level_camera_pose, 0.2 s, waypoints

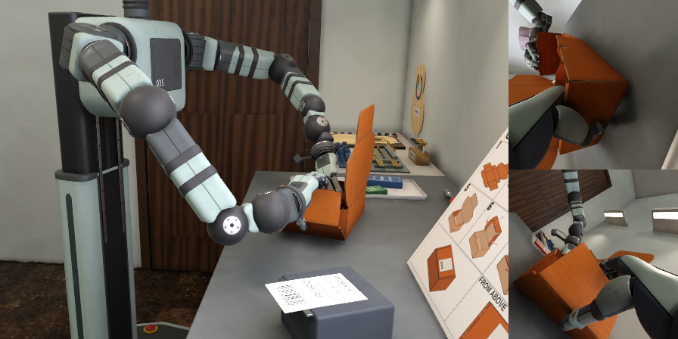R 114 312 939, 41 66 63, 27 -74 61, 81, tips 15 -7 104, 18 91 104, 3 87 105, -11 90 102. L 207 370 1152, 46 87 -15, 31 1 95, 3, tips 11 -31 102, 19 -46 103, 4 -48 103, -10 -50 101. Base. Camera 390, 0 25 97, 100 -1 0
R529578485541566563527426561081t500500500i500500500m500500500r500500500 L552593538546587485531501595003t500500500i500500500m500500500r500500500 B500500500

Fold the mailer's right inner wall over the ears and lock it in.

R527574480541566563527425561081t498497499i500499501m500503499 L552596539544589487530499595001t506472485i498513494m500507497r500503499
